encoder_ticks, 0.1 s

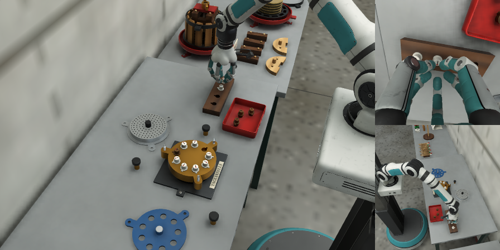R joints 33 55 83 0 42 -83, 575 -333 84, 0 0 -100, 65 76 0, 24, tips 0 -20 146, 19 -6 146, 12 16 146, -12 16 146, -19 -6 146. Torso joints 833. Base. Camera 230 870 1010, 27 -67 -69, -92 -39 2
2423,2675,2989,2048,2527,1108,24,0,-20,146,19,-6,146,12,16,146,-12,16,146,-19,-6,146,833,0,0,2048

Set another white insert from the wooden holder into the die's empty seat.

2423,2684,2985,2048,2521,1106,24,0,-19,146,18,-6,146,12,17,146,-12,16,146,-19,-7,146,833,0,0,2048
